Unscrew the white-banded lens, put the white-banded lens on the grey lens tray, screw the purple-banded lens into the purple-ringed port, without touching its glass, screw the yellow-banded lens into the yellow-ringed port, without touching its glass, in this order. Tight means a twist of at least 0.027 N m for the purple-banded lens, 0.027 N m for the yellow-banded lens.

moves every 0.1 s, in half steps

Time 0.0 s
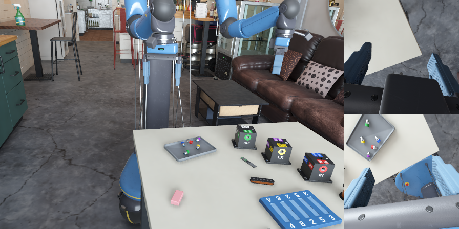C523 R496563456503600496401504515094e467524531 L610557505501600498540501592094e572522573

hold
B501500497
B502501490
B505501479
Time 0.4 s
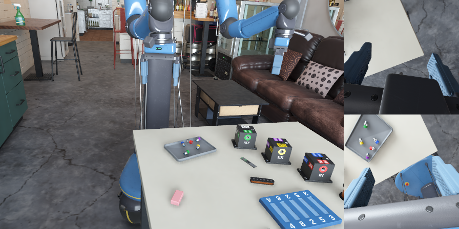C523 R495563456503600496401504516094e466524531 L609557504501600498541501591094e572522571

B507501469
B509502459
B511502450
B514502442
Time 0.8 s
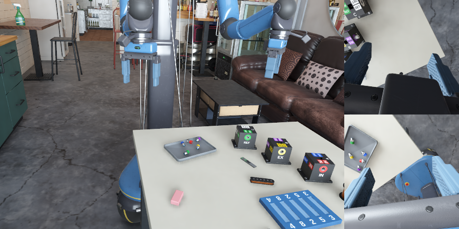C523 R476563454502600495405504530094e460524532 L596557484500600498554502584094e570523559

B515503436
B515503431
B516503426
B518503424
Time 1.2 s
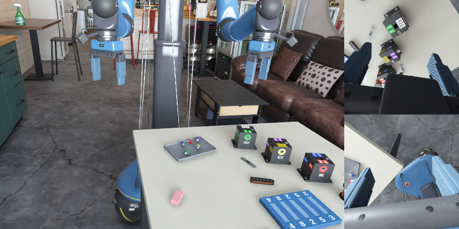C523 R448563455501600495414504550094e449524535 L572557459500600498571501571094e563522538

B518503422
B518503422
B517503423
B517503426
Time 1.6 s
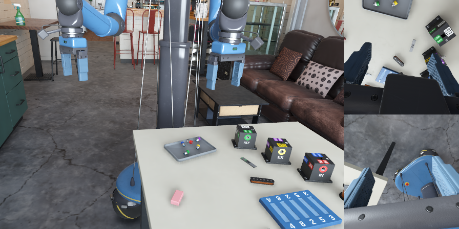C523 R418563464500600495428504569094e439524541 L540557438500600498585501552094e549522517

B515502432
B514502437
L501498502 B512502444
B511502452
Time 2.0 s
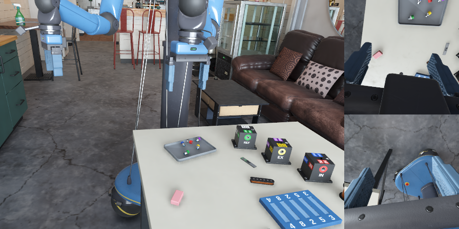C523 R397563475499600495442504581094e431524548 L512557428499600498594501535094e535522503

B509502461
B507502471
B504501481
B502500491
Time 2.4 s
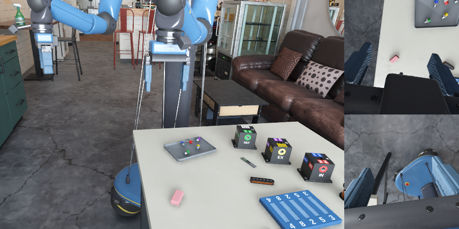C523 R389563481499600495449504586094e428524552 L499557424499600498596501528094e527522497

hold
hold
hold
hold
